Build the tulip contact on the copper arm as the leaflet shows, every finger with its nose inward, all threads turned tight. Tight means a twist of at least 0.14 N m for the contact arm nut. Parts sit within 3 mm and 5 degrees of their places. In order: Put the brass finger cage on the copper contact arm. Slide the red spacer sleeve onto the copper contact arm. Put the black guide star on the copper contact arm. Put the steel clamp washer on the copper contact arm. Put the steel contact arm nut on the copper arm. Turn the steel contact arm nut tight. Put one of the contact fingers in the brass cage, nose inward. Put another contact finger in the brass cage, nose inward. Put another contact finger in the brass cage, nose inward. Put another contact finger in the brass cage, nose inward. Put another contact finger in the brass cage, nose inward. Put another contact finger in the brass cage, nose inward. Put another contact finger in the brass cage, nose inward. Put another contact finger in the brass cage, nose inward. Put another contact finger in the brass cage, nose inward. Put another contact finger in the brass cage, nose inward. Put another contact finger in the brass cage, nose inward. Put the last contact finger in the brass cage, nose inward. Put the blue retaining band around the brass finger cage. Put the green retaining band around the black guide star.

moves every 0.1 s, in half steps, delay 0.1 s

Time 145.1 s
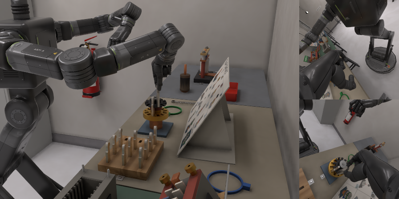C521 R506582504500600501479499598005t516532624i517559626m507545563r490543556l478542551e447549448 L461569580500600500555500583029t516484607i516422608m506457574r490460566l479461559e434540658

R497534501499498502500
R497540501
R497534501500500500500
R497528501
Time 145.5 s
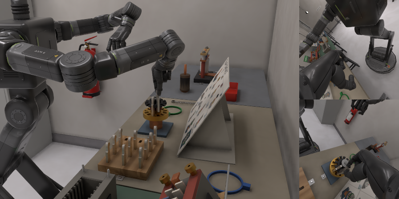C521 R506588504499600501479499598005t516532624i517559626m507545563r490543556l478542551e447552449 L461569580500600500555500583029t516484607i516422608m506457574r490460566l479461559e434540658

R496520499t502514496i501488496
Rt501505499i500496499
Rt500499500i500501500
R498498499t500499500
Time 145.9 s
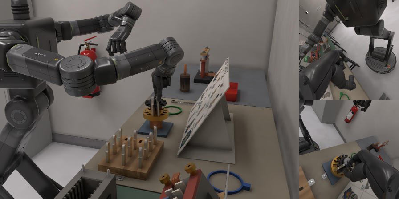C521 R506593504500600501479499598005t516532624i517559626m507545563r490543556l478542551e446555448 L461569580500600500555500583029t516484607i516422608m506457574r490460566l479461559e434540658

Rt500498500i500501500
Rt500498500i500502500
hold
Rt500500499
